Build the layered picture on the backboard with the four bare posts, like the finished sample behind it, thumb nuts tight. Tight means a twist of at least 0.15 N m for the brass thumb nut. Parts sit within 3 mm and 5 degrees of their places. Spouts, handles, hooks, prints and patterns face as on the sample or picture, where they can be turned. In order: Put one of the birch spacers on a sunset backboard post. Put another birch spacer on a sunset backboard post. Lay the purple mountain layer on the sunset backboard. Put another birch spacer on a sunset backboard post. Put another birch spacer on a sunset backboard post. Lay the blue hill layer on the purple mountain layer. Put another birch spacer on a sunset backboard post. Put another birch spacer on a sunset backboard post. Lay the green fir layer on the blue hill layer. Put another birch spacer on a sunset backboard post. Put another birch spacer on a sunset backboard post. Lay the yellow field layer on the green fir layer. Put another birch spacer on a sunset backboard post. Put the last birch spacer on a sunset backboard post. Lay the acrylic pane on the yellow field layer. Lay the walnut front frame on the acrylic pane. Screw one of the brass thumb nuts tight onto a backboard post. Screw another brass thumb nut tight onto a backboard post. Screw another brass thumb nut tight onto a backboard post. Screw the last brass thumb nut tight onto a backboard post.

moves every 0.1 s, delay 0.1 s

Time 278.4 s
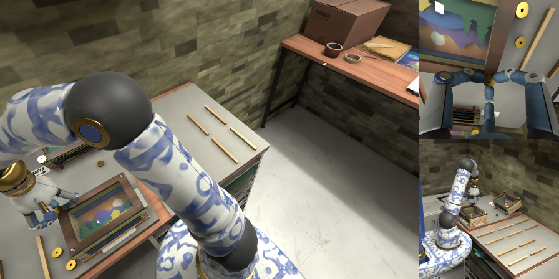C550 R397641303501600500405501468018t500483631i516509631m486509632e470543298

Rt500507496i489495493m509494493
hold
R500500500500504500500
R500500500500523500500
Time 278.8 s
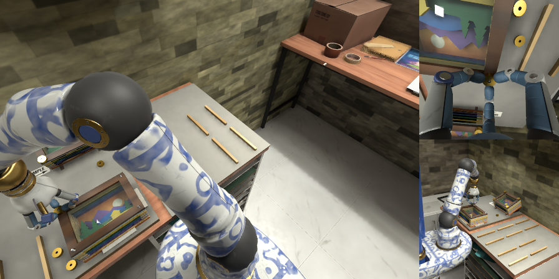C550 R397641303501600500404501472018t500483632i516509632m486509632e470543297

R500500500500543500500
R500500500500552500500i488495492m510493493
R500500500500554500500t500509494i486494490m512492491
R499500500500554500500t500510494i485493489m513491490
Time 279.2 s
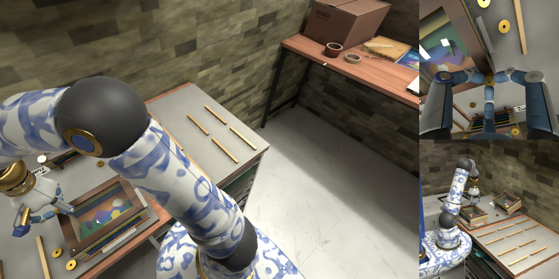C550 R397641303501600500410501543018t500483632i515509632m485509632e469543294

R499500500501553500500t500511493i484492488m514491489
R500500500501554501500
R500500500500550501500
R499500500500531500500
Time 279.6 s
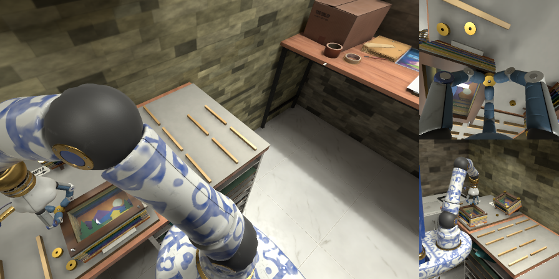C550 R397641303500600500468500595018t500483631i515509632m486509632e468542289

hold
hold
hold
R500500500500523500500
